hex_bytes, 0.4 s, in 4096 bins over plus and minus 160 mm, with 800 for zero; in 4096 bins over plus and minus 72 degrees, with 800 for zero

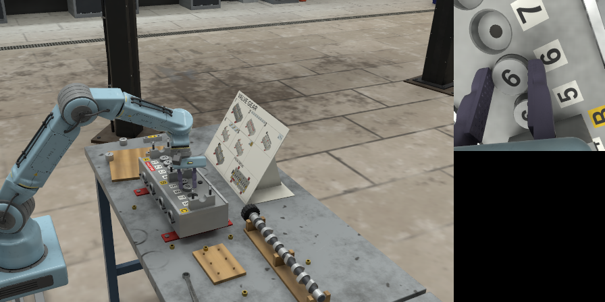R -128 795 1393, 8 91 -41, -98 0 -18, 31. Base. Camera 922, 1 43 90, 100 -1 0

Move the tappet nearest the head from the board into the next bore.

7FD7FF80D8008008005B0800800800
